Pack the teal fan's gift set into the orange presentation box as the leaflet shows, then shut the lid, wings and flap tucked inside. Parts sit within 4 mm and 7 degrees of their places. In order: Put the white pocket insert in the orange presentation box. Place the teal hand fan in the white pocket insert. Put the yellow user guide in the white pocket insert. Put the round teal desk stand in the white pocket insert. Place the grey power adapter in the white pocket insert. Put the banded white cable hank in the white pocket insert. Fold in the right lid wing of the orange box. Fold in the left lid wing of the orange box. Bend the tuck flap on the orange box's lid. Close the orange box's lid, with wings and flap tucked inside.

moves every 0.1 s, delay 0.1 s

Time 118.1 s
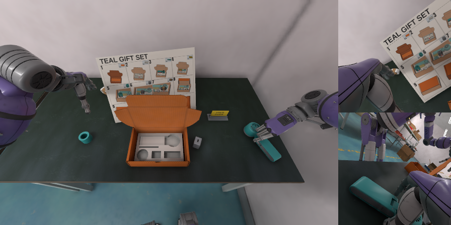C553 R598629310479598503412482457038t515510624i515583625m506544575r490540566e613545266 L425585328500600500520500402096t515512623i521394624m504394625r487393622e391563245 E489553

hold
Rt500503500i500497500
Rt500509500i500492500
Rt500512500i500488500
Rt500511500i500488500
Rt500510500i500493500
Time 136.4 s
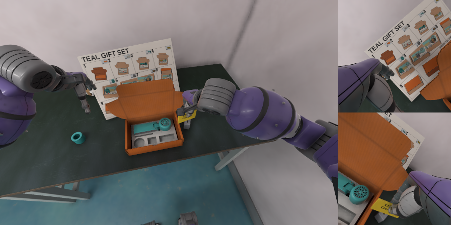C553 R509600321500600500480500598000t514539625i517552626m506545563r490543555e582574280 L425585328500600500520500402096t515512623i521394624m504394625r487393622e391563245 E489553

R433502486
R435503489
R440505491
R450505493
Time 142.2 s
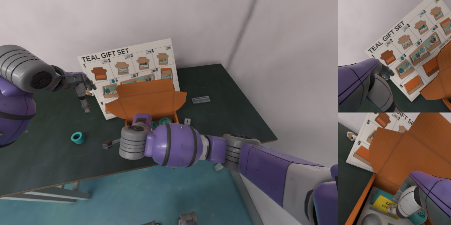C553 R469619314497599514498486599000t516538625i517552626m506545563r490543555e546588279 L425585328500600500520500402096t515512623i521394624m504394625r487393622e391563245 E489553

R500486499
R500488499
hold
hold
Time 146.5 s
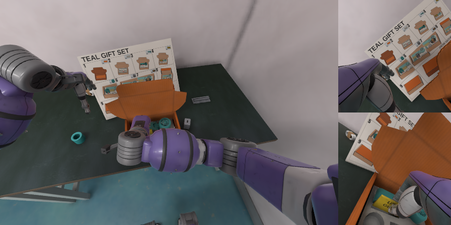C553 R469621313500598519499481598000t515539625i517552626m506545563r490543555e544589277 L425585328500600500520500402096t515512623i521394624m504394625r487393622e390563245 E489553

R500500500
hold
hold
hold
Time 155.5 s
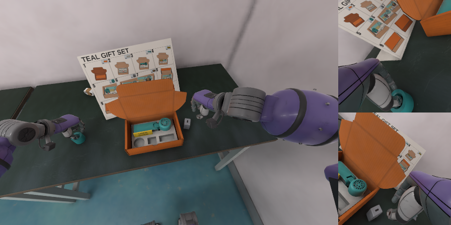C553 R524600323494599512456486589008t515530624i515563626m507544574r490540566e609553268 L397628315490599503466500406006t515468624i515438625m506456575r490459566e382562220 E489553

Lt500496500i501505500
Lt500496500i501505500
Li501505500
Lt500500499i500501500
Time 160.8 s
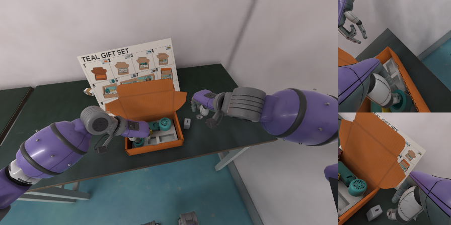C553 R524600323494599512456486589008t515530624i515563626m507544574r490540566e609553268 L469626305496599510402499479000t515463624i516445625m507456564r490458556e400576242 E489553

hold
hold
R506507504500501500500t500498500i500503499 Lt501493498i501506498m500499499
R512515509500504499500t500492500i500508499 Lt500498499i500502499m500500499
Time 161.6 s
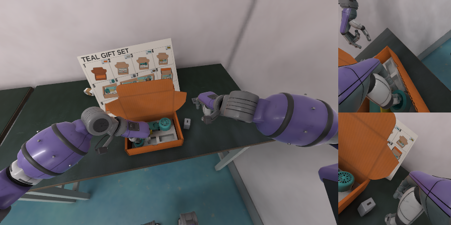C553 R531609329498600509483490598030t515516624i515578625m507544574r490540566e605559268 L469625305496599510402499479001t515465624i516443625m507456564r490458556e399576242 E489553

R479514502493530499500e454539523 L500475500500501500500t500503500i499497500
R469521499493525499500e450537522 L498468500500499500500t500502500i499497500m500500502r500501503
R471522497495514499500 L492466500500490499500i499497500m500500504r500501505
R479518497 L484467500499479497500t500501500r500502506
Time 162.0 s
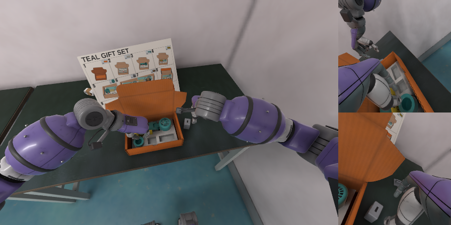C553 R522616329500600500517500599032t515514624i515579625m507544574r490540566e588574276 L468613305496599510403499475005t515468624i516440625m507456566r490459559e397573243 E489553

R489509498500501500500 L475469500499470496500m500502505r500501506
L468472500499465495500i500499500m500502504
L464477500500463494500m500501504r500500503
L462482500501463494500
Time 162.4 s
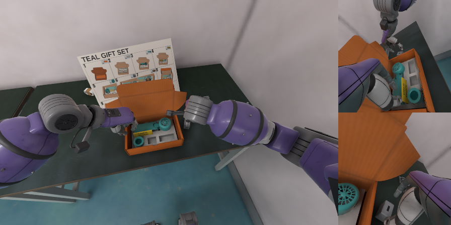C553 R519619329500600500518500598032t515514624i515579625m507544574r490540566e585576276 L456602305499600508425505434005t515468624i515438625m507458571r490460565e389568233 E489553

L462488500501462495500m500499502
L464494500502462495500
L469500500503466496500m499499502
L473504499503470496500
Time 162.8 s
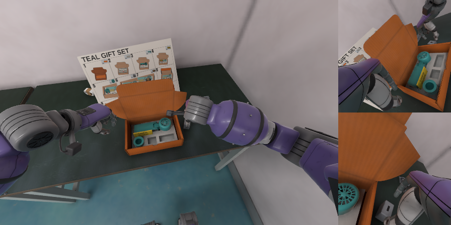C553 R519619329500600500518500598032t515514624i515579625m507544574r490540566e585576276 L442598305501599511468511406006t515468624i515437625m507457573r490460566e385566221 E489553

L480506499502476497500
L487506500501483499500
L495504500501491500500
hold
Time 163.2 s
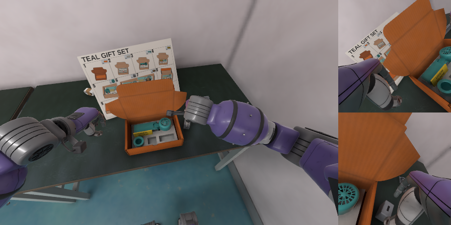C553 R519619329500600500518500598032t515514624i515579625m507544574r490540566e585576276 L436600305501599514493514401006t515468624i516437625m506457574r490460566e386569217 E489553

L500501500
R500501500
hold
R500503500
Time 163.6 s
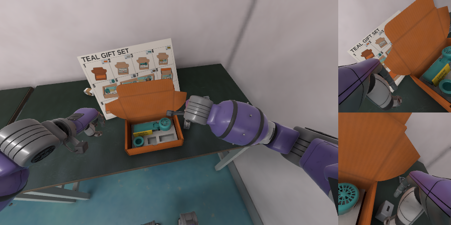C553 R519619329500600500518500598032t515514624i515579625m507544574r490540566e585576276 L435601305501599514493514401006t515468624i516437625m506457574r490460566e386569216 E489553

R500504501
R500506501
R500506501
R500506500
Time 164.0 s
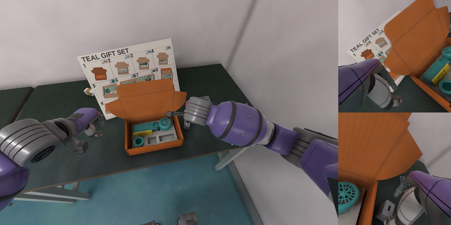C553 R519621329500600500518500598032t515514624i515579625m507544574r490540566e585576276 L436601305501599514493514401006t515468624i516437625m506457574r490460566e386569216 E489553

R501506500
R500507500
R500507500
R500506500
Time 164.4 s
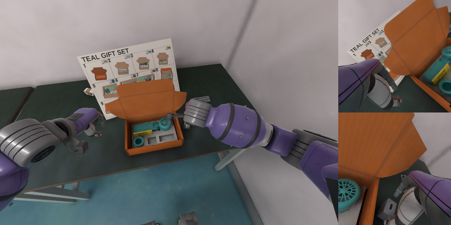C553 R519624329500600500518500598032t515514624i515579625m507544574r490540566e584577275 L436601305501599514493514401006t515468624i516437625m506457574r490460566e386569216 E489553

R500506500
R500506500
R500506500
hold
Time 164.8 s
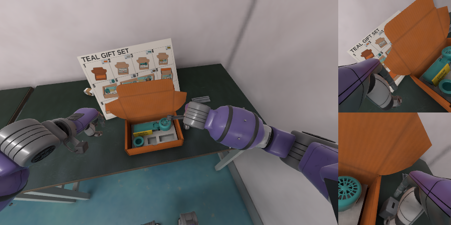C553 R519626329500600500518500598032t515514624i515579625m507544574r490540566e584578274 L436601305501599514493514401006t515468624i516437625m506457574r490460566e386569216 E489553

hold
hold
Rt500506500i500495500
Rt500512500i500489500
Rt500512500i500489500
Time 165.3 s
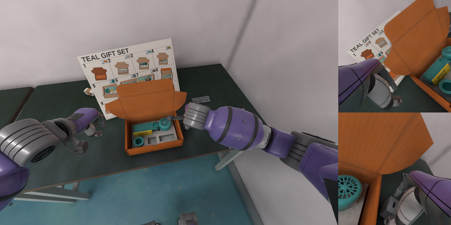C553 R519626329500600500518500598025t515519624i515575625m507544574r490540566e584578274 L436601305501599514493514401006t515468624i516437625m506457574r490460566e386569216 E489553

Rt500501500i500498500
Rt500502499i500498499m500500499r500500499
Rt501507498i501494498m500500497r500500497
Ri501493499
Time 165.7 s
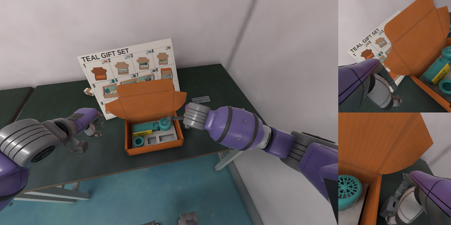C553 R519626329500600500518500598019t515523624i515571625m507544573r490540565e584578274 L436601305501599514493514401006t515468624i516437625m506457574r490460566e386569216 E489553

Rt500508499i501492499m500500497r500500497
Rm500500497r500500497
Rt500508499i501491499m500500497
R501496500500499500500t500509498m500500497r500500497
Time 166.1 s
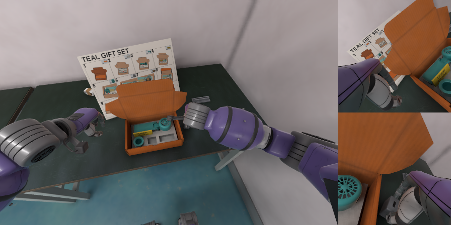C553 R519626329500600500518500598019t515523624i516570625m507544569r490540561e584578274 L436601305501599514493514401006t515468624i516437625m506457574r490460566e386569216 E489553

R502488500500497500500i501491498m500500497r500501497
R508482500500492500500
R516481501500484500500m500500497r500501497
R522482500500476500500
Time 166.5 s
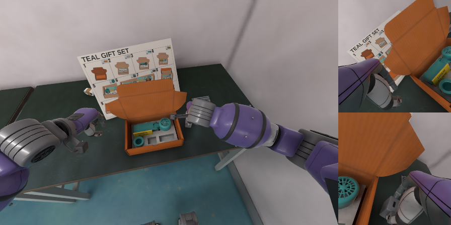C553 R522620329500600500506500600018t515523624i516570625m507544566r490541558e591573274 L436601305501599514493514401006t515468624i516437625m506457574r490460566e386569216 E489553

R522480498500470500500t501510498m500500497r500501498e543459491
R515478496500466500500e538457492
R507478494499464501500
R497480491499463501500m500501499r500501499
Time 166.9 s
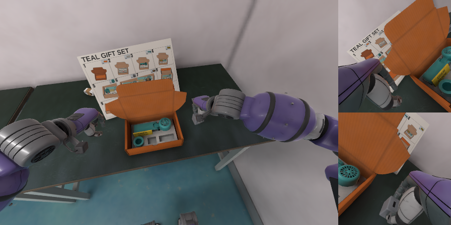C553 R529612328501600500461500592018t515523624i516570625m507544563r490542556e605557271 L436601305501599514493514401006t515468624i516437625m506457574r490460566e386569216 E489553

R488481489499463501500
R478483487500463500500
R469486485500464500500
R459489483499463501500
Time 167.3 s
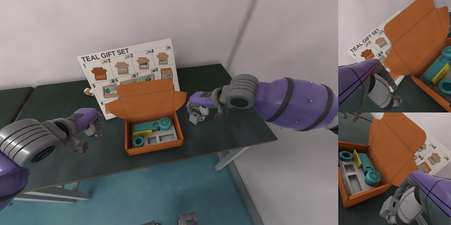C553 R521605323501600501421500561019t515523624i516570625m507545563r490543555e606552273 L436601305501599514493514401006t515468624i516437625m506457574r490460566e386569216 E489553

R451491482499463501500
R446495481499465500500
R442498481500467500500e455514535
R442501482500469500500t502509498i500491498
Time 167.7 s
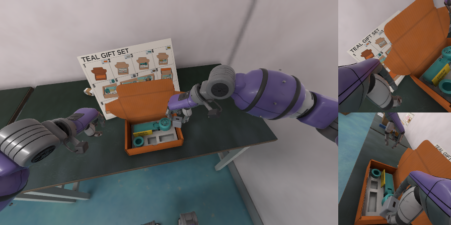C553 R499603315500600500401500515019t515523624i516570625m507545563r490543555e592557286 L436601305501599514493514401006t515468624i516437625m506457574r490460566e386569216 E489553

R446503484500473500500
R454503486499479500500
R467503490500485501500
R481502495500492501500
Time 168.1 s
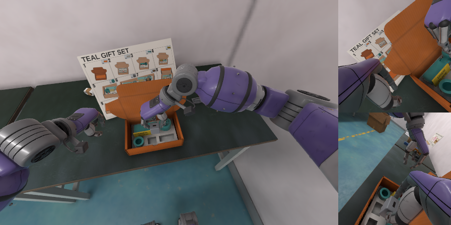C553 R481604309501600500401500483019t516523624i515570625m507545563r490543555e574561295 L436601305501599514493514401006t515468624i516437625m506457574r490460566e386569216 E489553

R492501498
R498500500500499500500
R500500500
hold
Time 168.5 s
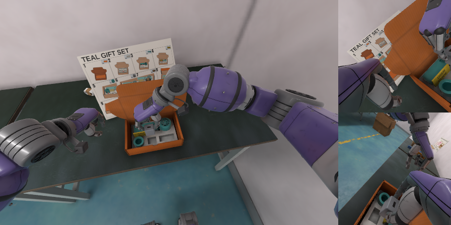C553 R478604309500600500402500480019t516523624i515570625m507545563r490543555e572562296 L436601305501599514493514401006t515468624i516437625m506457574r490460566e386569216 E489553

R501504499t500509498
R501511497500499501500
R502518496500498502500
R501523497
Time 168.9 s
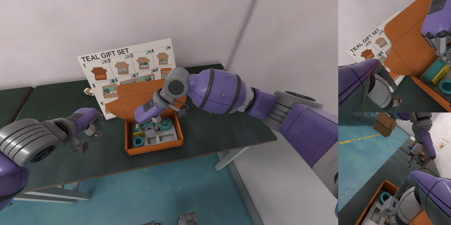C553 R478608308499600500402499478019t516523624i515570625m507545563r490543555e572564294 L436601305501599514493514401006t515468624i516437625m506457574r490460566e386569216 E489553

R501523499
R500520499
R500514500
Rt499509498i502491498
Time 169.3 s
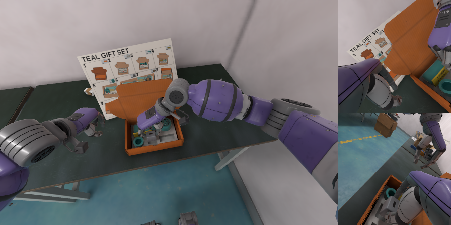C553 R479616307499600500402498478019t516523624i515570625m507545563r490543555e572567292 L436601305501599514493514401006t515468624i516437625m506457574r490460566e386569216 E489553

R500502500
R500500500
hold
R500501500
